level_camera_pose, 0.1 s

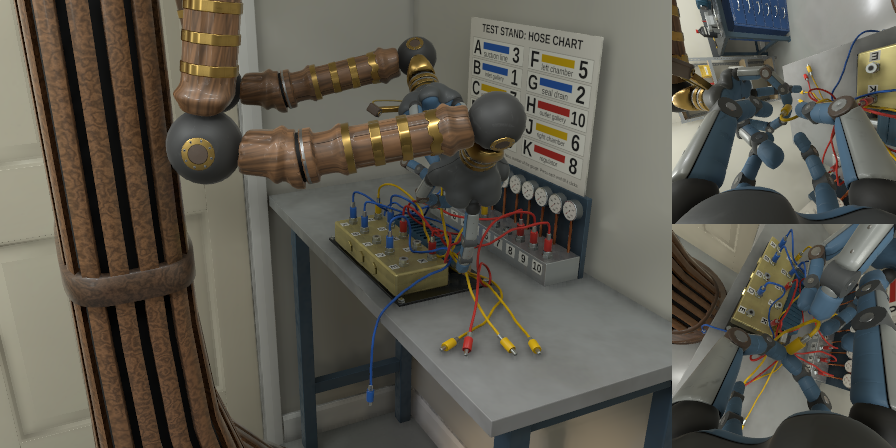R 194 443 1165, -9 71 70, 99 0 13, 0, tips 0 -8 162, 129 0 171, 0 9 162, -115 0 177. L 188 387 1219, 10 56 -82, -75 58 30, 52, tips 0 35 179, 35 0 179, 0 -36 179, -36 0 179. Camera 1485, -1 38 93, 100 3 0
R548611541491571570599500513000t500500500i500500500m500500500r500500500 L547597555510556418425558530052t500500500i500500500m500500500r500500500

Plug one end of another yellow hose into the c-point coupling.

Rt500516485i501500499m500474475r499500500 L547598553510556418425558530047t500495500i495500500m500504500r504500500
